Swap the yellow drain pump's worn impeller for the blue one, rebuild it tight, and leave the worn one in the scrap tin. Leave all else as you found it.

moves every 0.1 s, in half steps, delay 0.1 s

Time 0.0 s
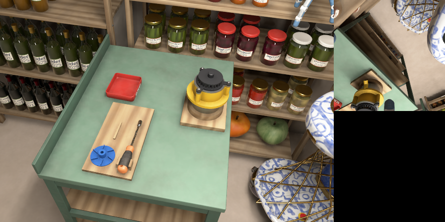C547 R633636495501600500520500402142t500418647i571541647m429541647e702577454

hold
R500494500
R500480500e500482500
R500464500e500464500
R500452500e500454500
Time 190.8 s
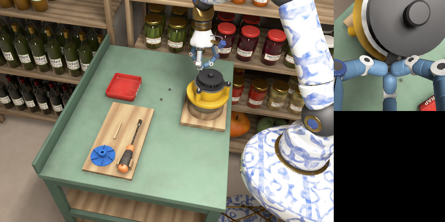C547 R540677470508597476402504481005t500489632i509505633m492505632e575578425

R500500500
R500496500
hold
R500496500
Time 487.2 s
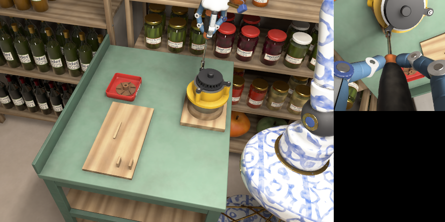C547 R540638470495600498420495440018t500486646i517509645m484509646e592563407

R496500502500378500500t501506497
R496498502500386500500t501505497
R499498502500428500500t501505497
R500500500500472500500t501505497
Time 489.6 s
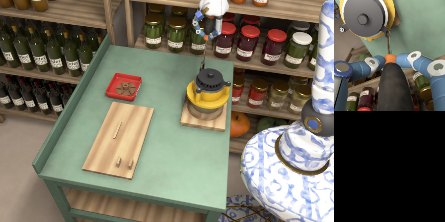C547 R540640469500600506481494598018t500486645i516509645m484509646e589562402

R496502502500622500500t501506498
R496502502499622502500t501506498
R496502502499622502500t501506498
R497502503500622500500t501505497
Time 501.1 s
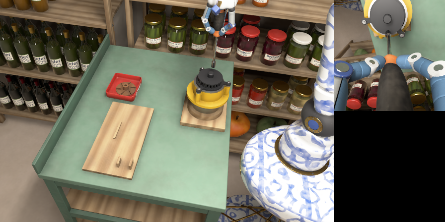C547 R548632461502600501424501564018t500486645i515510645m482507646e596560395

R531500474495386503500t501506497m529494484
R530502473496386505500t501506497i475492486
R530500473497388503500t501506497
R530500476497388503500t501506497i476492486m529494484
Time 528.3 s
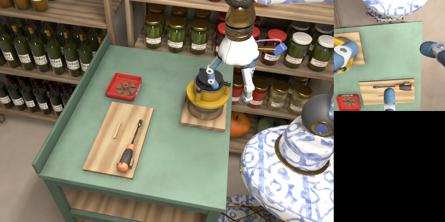C547 R548627391517599497428510431090t500447646i546526647m454527647e616558373

hold
hold
hold
hold
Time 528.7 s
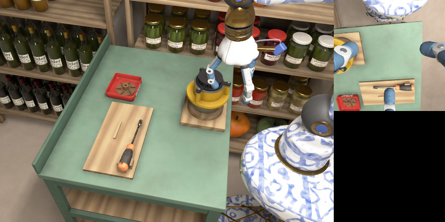C547 R548627392517598497428510431090t500447646i546526647m454527647e616558373

hold
hold
hold
hold
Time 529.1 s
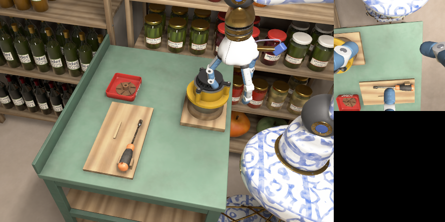C547 R548627392517598497428510431090t500447646i546526647m454527647e616558373

done
